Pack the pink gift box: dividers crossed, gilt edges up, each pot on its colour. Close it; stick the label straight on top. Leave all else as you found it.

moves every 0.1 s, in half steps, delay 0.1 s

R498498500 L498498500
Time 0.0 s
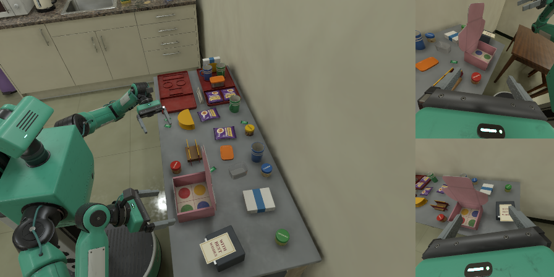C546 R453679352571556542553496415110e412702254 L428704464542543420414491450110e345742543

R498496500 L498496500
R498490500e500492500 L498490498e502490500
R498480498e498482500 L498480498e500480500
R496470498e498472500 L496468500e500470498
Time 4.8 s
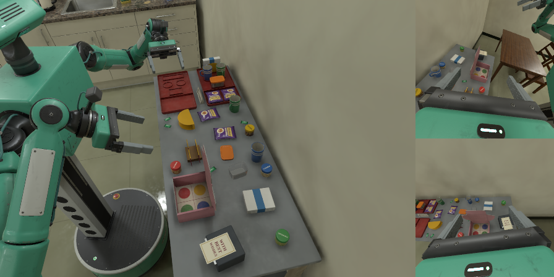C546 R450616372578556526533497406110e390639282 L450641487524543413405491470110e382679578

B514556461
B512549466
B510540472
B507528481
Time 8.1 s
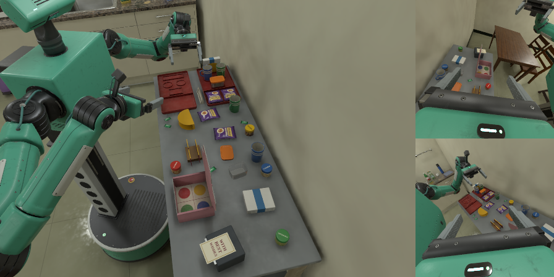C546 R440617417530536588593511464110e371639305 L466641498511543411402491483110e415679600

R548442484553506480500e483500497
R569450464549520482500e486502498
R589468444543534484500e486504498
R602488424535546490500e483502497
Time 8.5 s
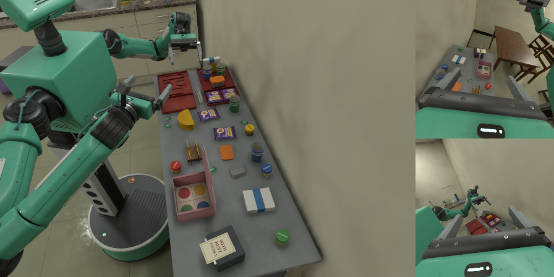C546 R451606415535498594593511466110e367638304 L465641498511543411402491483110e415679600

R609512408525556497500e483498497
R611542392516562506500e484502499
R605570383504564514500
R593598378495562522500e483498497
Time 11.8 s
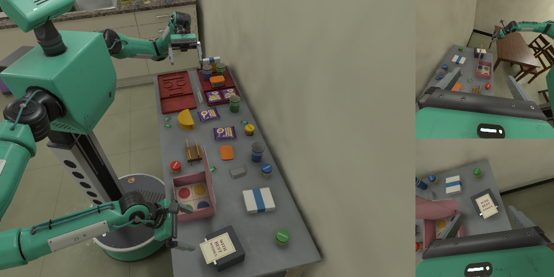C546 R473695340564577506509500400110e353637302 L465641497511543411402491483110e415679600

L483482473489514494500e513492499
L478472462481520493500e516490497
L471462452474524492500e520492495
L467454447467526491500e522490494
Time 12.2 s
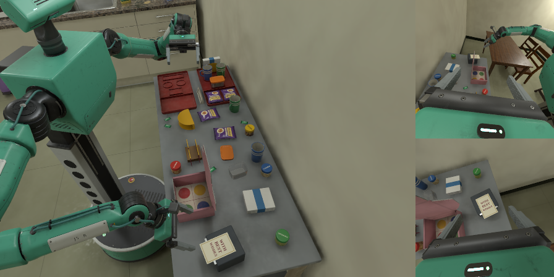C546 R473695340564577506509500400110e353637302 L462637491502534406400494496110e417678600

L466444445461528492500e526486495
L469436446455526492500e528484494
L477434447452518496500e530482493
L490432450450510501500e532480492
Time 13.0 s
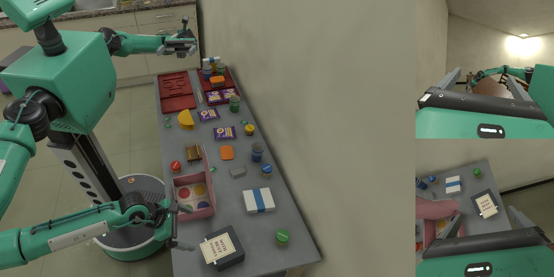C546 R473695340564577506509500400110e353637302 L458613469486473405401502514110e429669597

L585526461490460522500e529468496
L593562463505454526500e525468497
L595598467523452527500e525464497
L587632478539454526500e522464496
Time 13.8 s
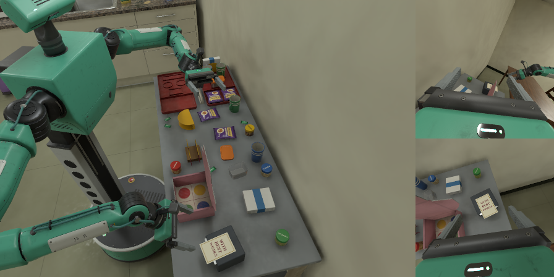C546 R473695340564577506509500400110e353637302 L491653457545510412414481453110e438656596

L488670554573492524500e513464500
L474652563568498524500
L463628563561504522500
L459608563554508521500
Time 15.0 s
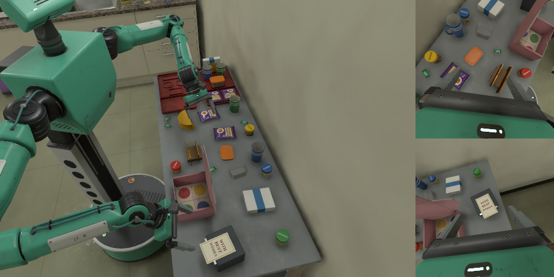C546 R473695340564577506509500400110e353637302 L480707481530583453414501448110e441644597

hold
hold
L498496501
L496496502
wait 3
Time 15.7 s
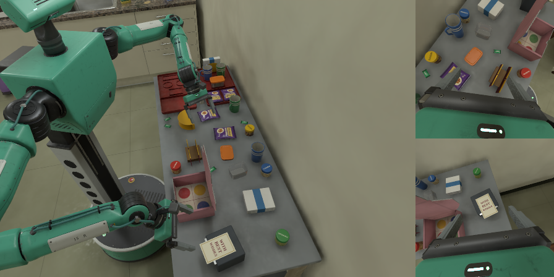C546 R473695340564577506509500400110e353637302 L480706481530583453414501448110e441644597

L486518489500506500460
L473538475500512500460
L461558463503518501460
L455566459503522503460
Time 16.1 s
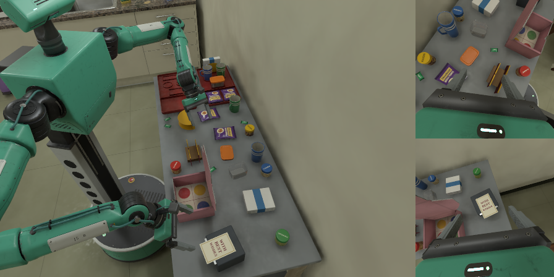C546 R473695340564577506509500400110e353637302 L476712477527583451412501453072e443646595

L451570456503522501460
L453570456501522502473
L451570456501522502500
L455566459501522502500
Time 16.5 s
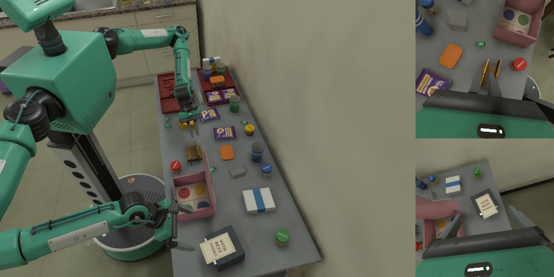C546 R473695340564577506509500400110e353637302 L467726468518584449405501468017e447654587

L460556466503518501500
L469542475503514501500
L483522486
hold
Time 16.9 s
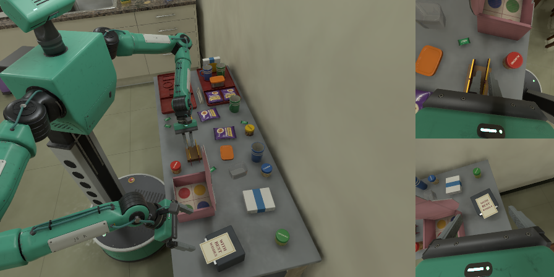C546 R473695340564577506509500400110e353637302 L460737461511585449402501480017e451662580

hold
L497498503
L496502502
L495518494498502501500
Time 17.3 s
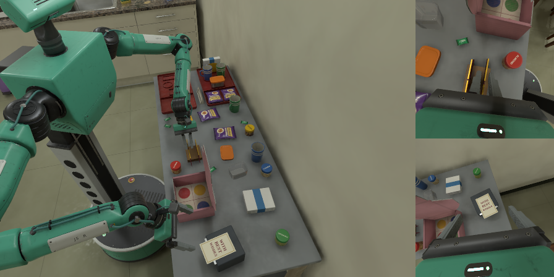C546 R473695340564577506509500400110e353637302 L459737461511585449402501480017e451662579

L494534487499504503500
L496540491e513508476
L498534496e515498480
L501518502e512492488
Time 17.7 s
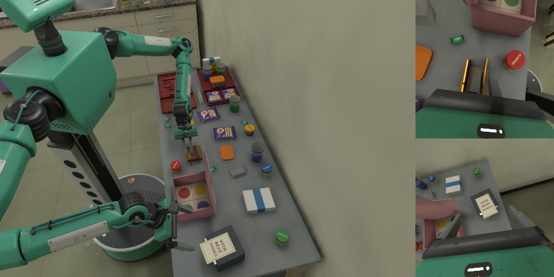C546 R473695340564577506509500400110e353637302 L459744459509585448402499481017e452665576

hold
hold
L496498502499500498483
hold
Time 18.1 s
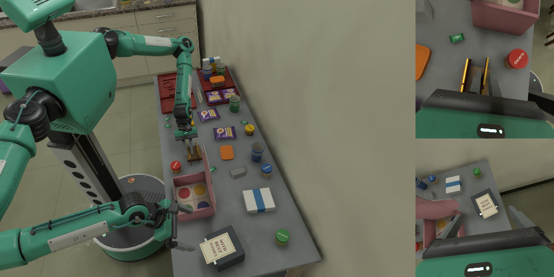C546 R473695340564577506509500400110e353637302 L459746459509585448402499481017e454664575

hold
hold
L498494501
L500466500
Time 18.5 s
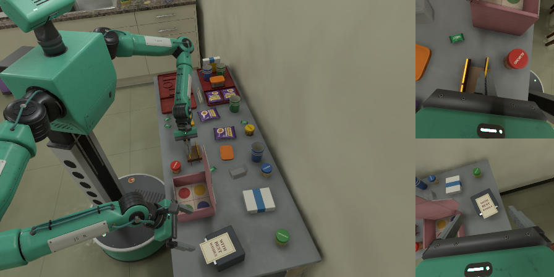C546 R473695340564577506509500400110e353637302 L458746459510585448402500481002e453664575

L498436496
L494414478
L486410456
L482412433
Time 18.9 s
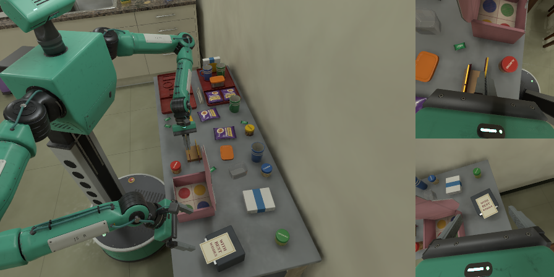C546 R473695340564577506509500400110e353637302 L458733456510585448402500481002e455659575

L483424420
L489444406500498500500
L495462394
L502486389
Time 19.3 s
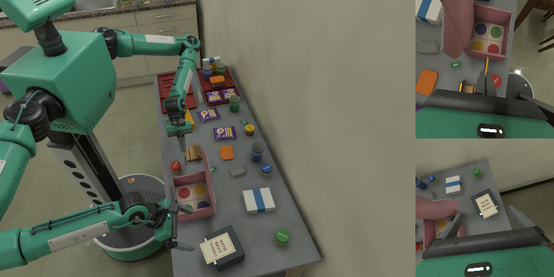C546 R473695340564577506509500400110e353637302 L455719438510585448402500481002e464656561

L508502388
L512510389
L515512390
L525518396
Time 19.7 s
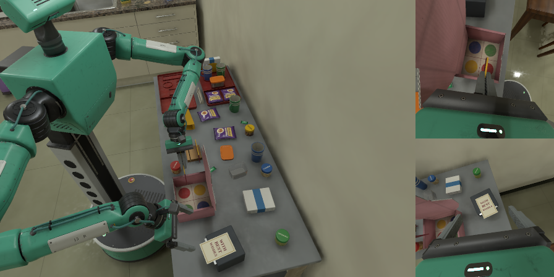C546 R473695340564577506509500400110e353637302 L457719414510585449402500481002e470658537

L535524404
L541524422
L536520444
L522510472
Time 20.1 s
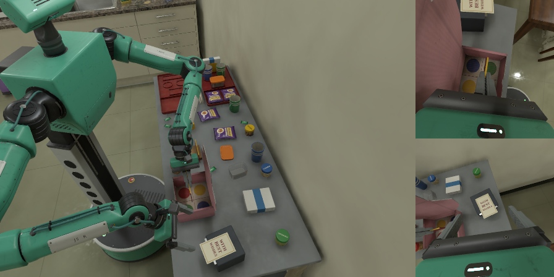C546 R473695340564577506509500400110e353637302 L464724395510585449402500481002e470661517

L508502494
hold
hold
hold
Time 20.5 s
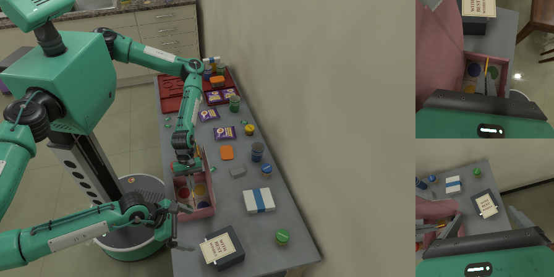C546 R473695340564577506509500400110e353637302 L466725393510585448402500481002e469661514

hold
L499500503
hold
hold
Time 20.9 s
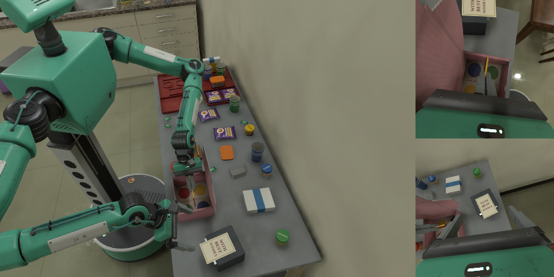C546 R473695340564577506509500400110e353637302 L466725393510585448402500481002e469661514

L499498503
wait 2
L497520503498502501500
L497544503
L497564503
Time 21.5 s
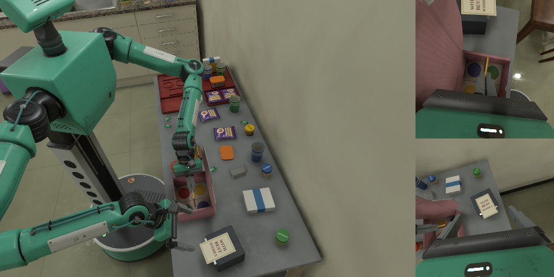C546 R473695340564577506509500400110e353637302 L466728393509585448402500481002e469662514

L499566503
L497566503
L497558503
L497544503
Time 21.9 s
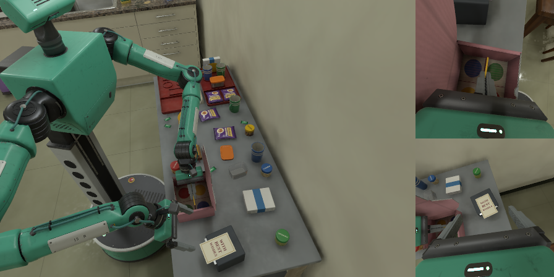C546 R473695340564577506509500400110e353637302 L466742392509585448402499482002e466669513

L497528503
L500512504
hold
hold
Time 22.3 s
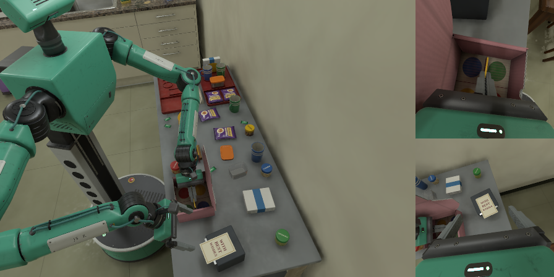C546 R473694340564577506509500400110e353637302 L465746392509584447402499482002e464672512

hold
L500510504500500500515
hold
hold
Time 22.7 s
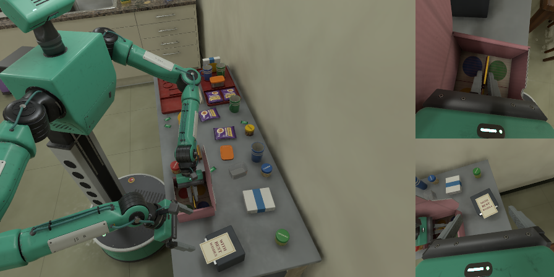C546 R473695340564577506509500400110e353637302 L466748393509585448402499481017e464672512

hold
hold
L496496502
hold
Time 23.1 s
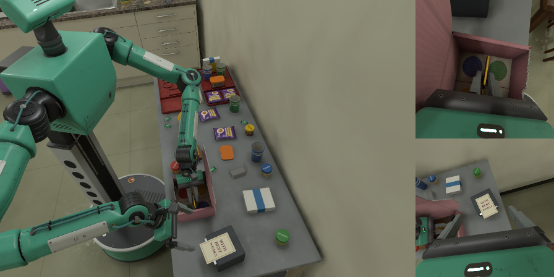C546 R473695340564577506509500400110e353637302 L466748393509585447402499481017e464673512

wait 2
L499474503
L497448503e510482508
L494426511
L484426527
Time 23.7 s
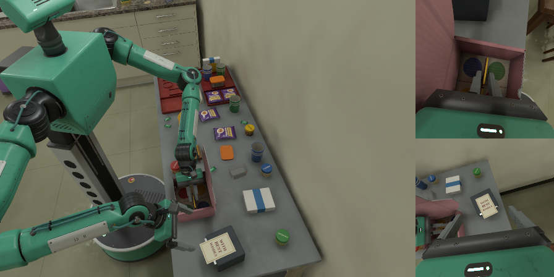C546 R473695340564577506509500400110e353637302 L465743393509584447402499482017e465671513

L467442557
L452466586
L454484605
L462492614
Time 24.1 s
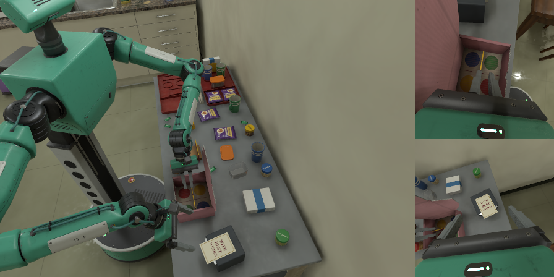C546 R473695340564577506509500400110e353637302 L460731403510584447402500481017e468666524

L479498617
L495504619
L510508617500500500500e475484613
L521512618e469480614
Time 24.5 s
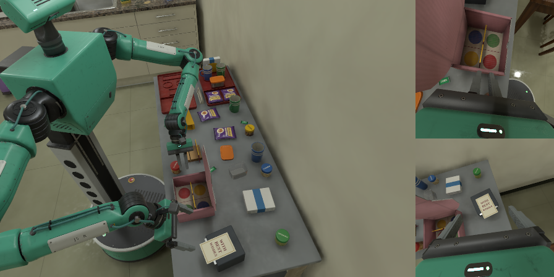C546 R473695340564577506509500400110e353637302 L456730427510584447402500481017e466664547

L528512617
L529512615
L527512615
L527510611e471438580
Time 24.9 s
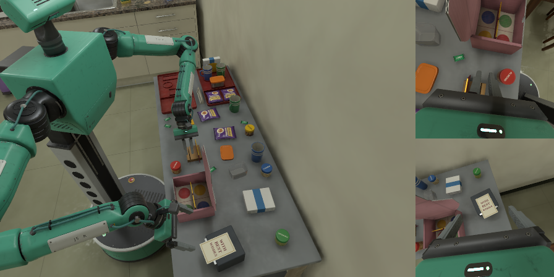C546 R473695340564577506509500400110e353637302 L461733451510584447402500481017e459658570

L525508597e486424555
L520506572498500501500e490440535
L511504543e492468521
L501500517500500500500
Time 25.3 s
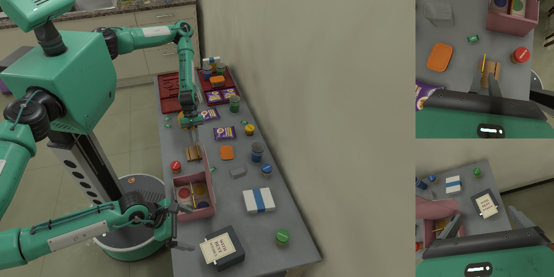C546 R473695340564577506509500400110e353637302 L467735470510584447402500481017e453646583

hold
L497498499
hold
hold
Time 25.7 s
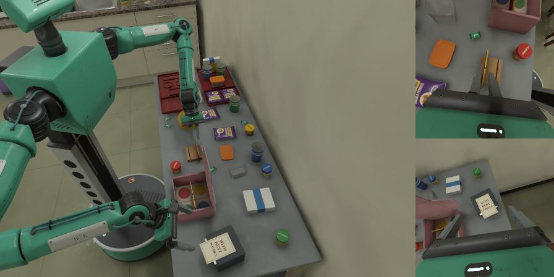C546 R473695340564577506509500400110e353637302 L467736473510584447402500482017e453645585

hold
L497498499
hold
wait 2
L498526501
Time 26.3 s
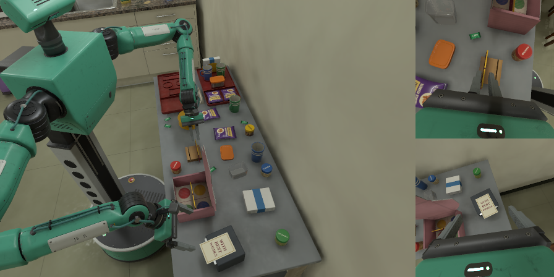C546 R473695340564577506509500400110e353637302 L467735472510584447402500481017e453645584

L498552501e510520480
L496558502e516516473
L499542503
L499524503
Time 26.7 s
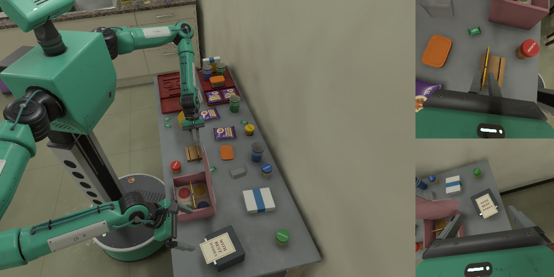C546 R473695340564577506509500400110e353637302 L467744472509584447402499482017e455648581

hold
hold
L496498502499502498483
L498498501
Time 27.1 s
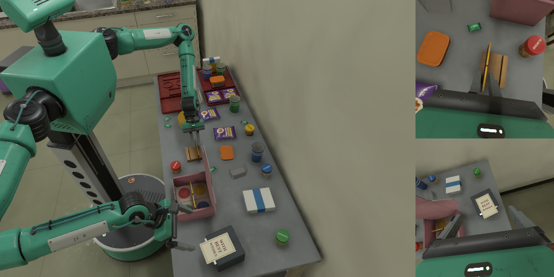C546 R473695340564577506509500400110e353637302 L467747472509584447402499481017e455649580

L498498501500500500500
hold
L498494501
L498468501
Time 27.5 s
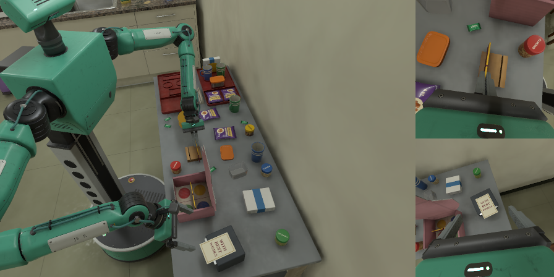C546 R473695340564577506509500400110e353637302 L467747472509584446402500482002e455649580

L497438497500498500500
L488416484500490500500
L478408471500480500500
L466408456500470500500
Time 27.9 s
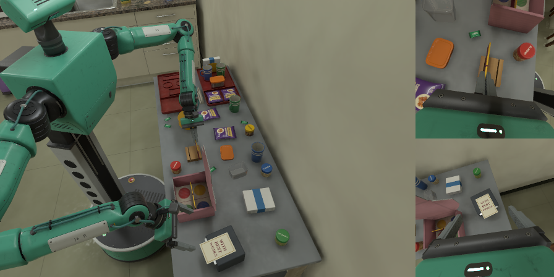C546 R473695340564577506509500400110e353637302 L466736471511584447402500479002e455644582

L461414450501466497500
L458420442501462497500
L460428442499462498500
L460446442498460501500
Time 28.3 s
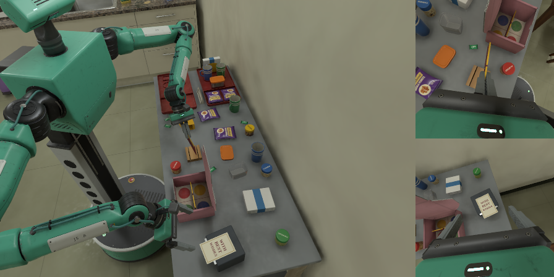C546 R473695340564577506509500400110e353637302 L459718461523584451410500457002e457647578

L463468444500462500500
L465488443499462498500
L466502445501462497500
L470510444500460500500
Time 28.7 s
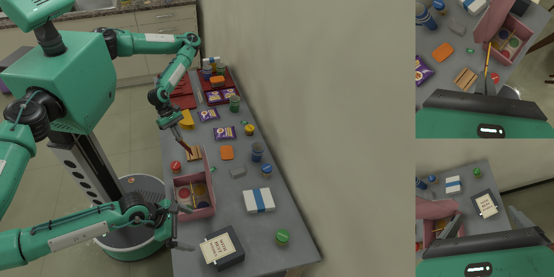C546 R473695340564577506509500400110e353637302 L451710449536584459425500434002e465654558

L474514444500462500500
L484518441499462498500
L493520442501460497500
L505520440501460497500
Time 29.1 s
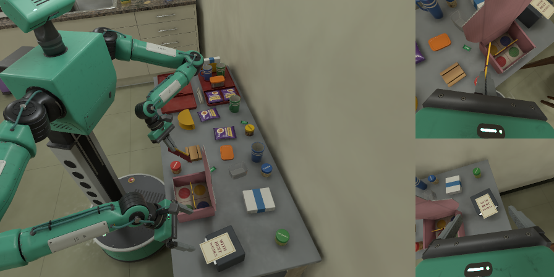C546 R473695340564577506509500400110e353637302 L446713436545584471446499416002e467666534

L514520436499462498500e480540410
L523522434500464500500e477536416
L527522435500462500500
L529522434499462498500
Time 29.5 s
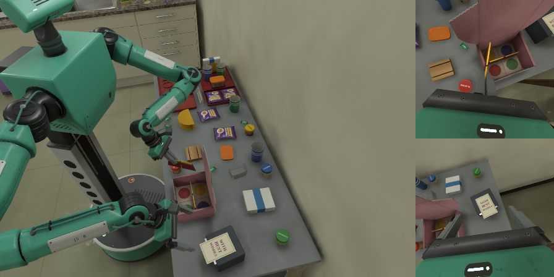C546 R473695340564577506509500400110e353637302 L449718423552584485472500404002e463674515

L528522432499462498500
L529520434499462498500
L528520436499464498500
L523518445499468498500
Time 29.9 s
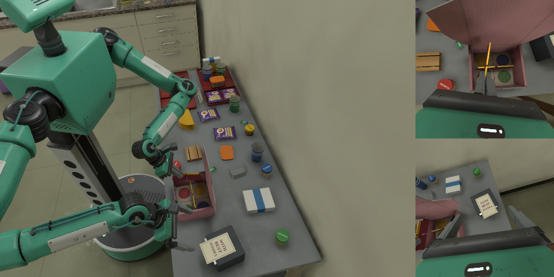C546 R473695340564577506509500400110e353637302 L455723408554584500500500400002e457678497

L516514458499476498500
L510506478
L502500495497496499500
hold
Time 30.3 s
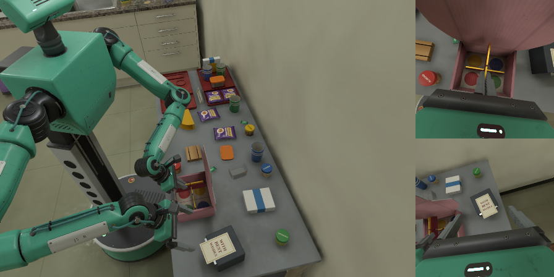C546 R473695340564577506509500400110e353637302 L459726398553584510518501402002e452679485

hold
hold
hold
L501516506
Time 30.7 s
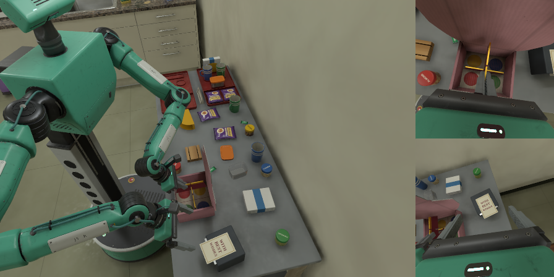C546 R473695340564577506509500400110e353637302 L459726398553584510519500402002e452679485

L501534513497500499500
L500538513
L499528507
L499522503
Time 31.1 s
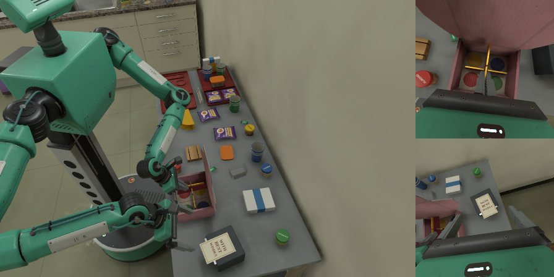C546 R473695340564577506509500400110e353637302 L460732399554584509518498402002e451682487

L498522501
L498520496
L501518493
L500518496
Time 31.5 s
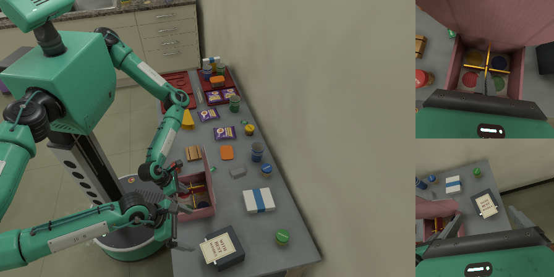C546 R473695340564577506509500400110e353637302 L460737399553584509519499402002e450684487

L498520501
L499522503
L499524503
L498526501
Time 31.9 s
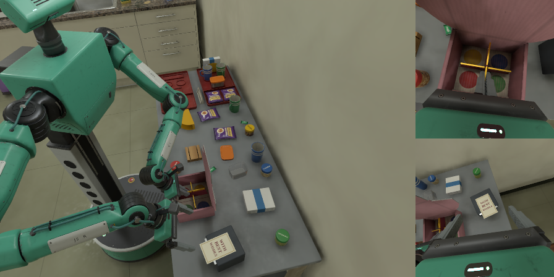C546 R473695340564577506509500400110e353637302 L460741398554584509519499402002e448685486

L499534503
L500524500
L498518501
hold
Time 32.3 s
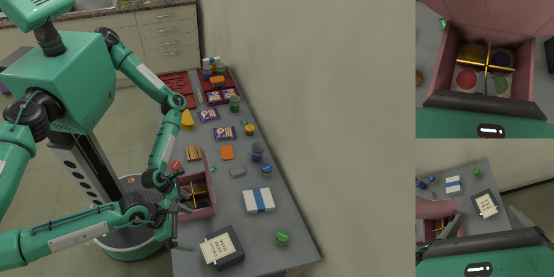C546 R473695340564577506509500400110e353637302 L460747398553584509519499402002e446687485

L497510503
hold
hold
L497510503500500500515
